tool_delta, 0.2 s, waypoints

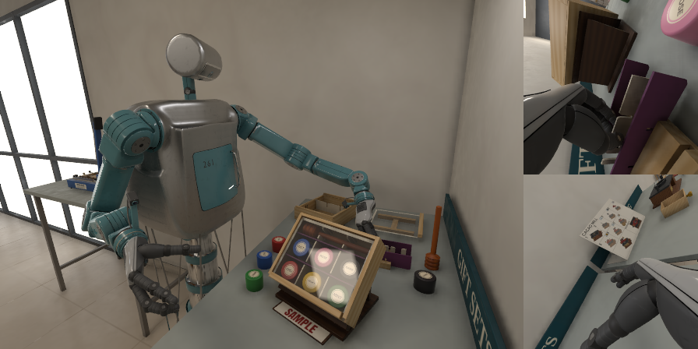R -157 291 422, 98 17 -9, -14 27 -95, 96, tips 15 -12 123, 21 106 124, 4 106 125. L 340 449 760, 38 84 -40, 55 14 82, 11, tips 15 -34 124, 21 -61 125, 4 -60 125. Base. Camera 499, -1 26 97, 100 5 0

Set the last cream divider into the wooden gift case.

R500500500 L504501506500500500501t499500500i500500500m500500500 B500500500
